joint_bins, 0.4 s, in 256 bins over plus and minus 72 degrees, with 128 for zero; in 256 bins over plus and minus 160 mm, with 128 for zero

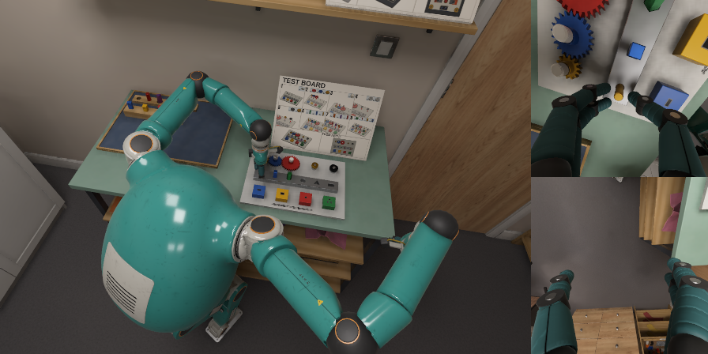R joints 104 141 -69 109 115 -99 -30, 272 -555 1013, 0 0 -100, 89 46 0, 126, tips 0 -75 146, 12 74 147, -12 74 147. L joints 119 43 -78 117 -88 87 -36, 400 5 859, 7 2 -100, -71 -70 -6, 23, tips 0 20 145, 12 -20 147, -12 -19 146. Torso joints 372. Base. Camera -219 -424 1824, 50 33 -80, 60 -80 5

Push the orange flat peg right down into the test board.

128 128 128 128 128 128 128 255 128 128 128 128 128 128 128 128 128 135 133 135 125 140 135 132 48 128 128 128 128 128 128 128 128 128 128 128 128 128
